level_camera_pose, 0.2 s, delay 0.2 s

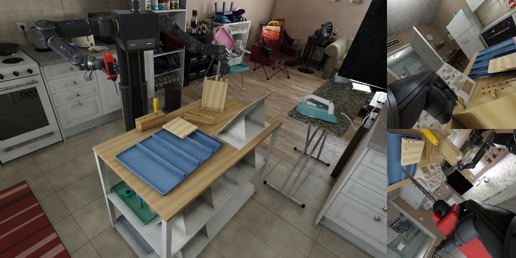R -348 410 1036, 69 1 -73, 73 0 69, 30, tips 12 -1 106, 22 45 100, 4 38 100, -12 39 99, -24 48 90. L 243 572 1491, -5 94 -34, -13 33 93, 0, tips 18 -37 68, 15 -41 105, 5 -36 62, -8 -34 55, -19 -32 51. Base. Camera 1646, 4 57 82, 100 -7 0
R413602509569501427573500569030t500500500i500500500m500500500r500500500l500500500 L561643623495594466487533593000t500500500i500500500m500500500r500500500l500500500 B500500500

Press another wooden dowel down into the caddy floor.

R413602509569502427573500569015t497524502i494486493m501494495r503492495l504493497 L561648623t501499500l500500501
